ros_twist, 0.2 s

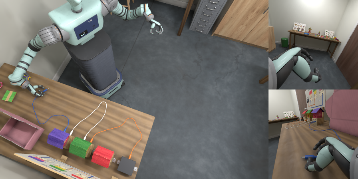R 132 -504 13, 31 70 -64, 91 -41 0, 17, tips 14 19 91, 14 60 91, 5 37 62. L 419 377 201, 60 -60 -53, -71 -71 0, 17, tips 14 -19 90, 14 -60 92, 5 -37 63. Base. Camera 948 -325 1210, -28 26 -92, 67 74 0

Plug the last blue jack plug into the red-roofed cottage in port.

right_twist: {linear: {x: 0.012, y: 0.023, z: -0.044}, angular: {x: 0.00, y: 0.00, z: 0.00}}
right_gripper: {position: 0.017}
right_thumb: {thumb_x: 0.000, thumb_y: 0.000, thumb_z: 0.000}
right_index: {index_x: 0.000, index_y: 0.000, index_z: 0.000}
right_middle: {middle_x: 0.000, middle_y: 0.000, middle_z: 0.000}
left_twist: {linear: {x: 0.000, y: 0.000, z: 0.000}, angular: {x: 0.00, y: 0.00, z: 0.00}}
left_gripper: {position: 0.017}
left_thumb: {thumb_x: 0.000, thumb_y: 0.000, thumb_z: 0.000}
left_index: {index_x: 0.000, index_y: 0.000, index_z: 0.000}
left_middle: {middle_x: 0.000, middle_y: 0.000, middle_z: 0.000}
cmd_vel: {linear: {x: 0.000, y: 0.000}, angular: {z: 0.00}}
